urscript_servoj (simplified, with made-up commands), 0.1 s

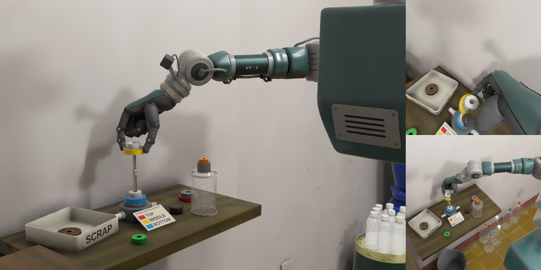R joints 84 29 -89 92 -108 46 -126, 593 92 168, -14 38 -92, 92 39 1, 26, tips 15 18 124, 15 74 125, 6 45 63, -10 42 56, -22 42 51. Torso joints 731. Base. Camera -334 798 412, 70 -69 -19, -70 -71 0
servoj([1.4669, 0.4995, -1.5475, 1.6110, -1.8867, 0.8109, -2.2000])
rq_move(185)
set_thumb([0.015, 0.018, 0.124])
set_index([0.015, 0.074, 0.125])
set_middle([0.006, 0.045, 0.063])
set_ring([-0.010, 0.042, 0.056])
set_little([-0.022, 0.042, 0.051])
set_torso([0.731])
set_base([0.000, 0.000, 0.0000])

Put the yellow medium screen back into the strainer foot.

servoj([1.4242, 0.4945, -1.5653, 1.5979, -1.9290, 0.7736, -2.1945])
rq_move(225)
set_thumb([0.016, 0.041, 0.119])
set_index([0.018, 0.052, 0.120])
set_middle([0.007, 0.045, 0.063])
set_ring([-0.011, 0.043, 0.056])
set_little([-0.021, 0.041, 0.052])
set_base([0.000, 0.000, 0.0003])
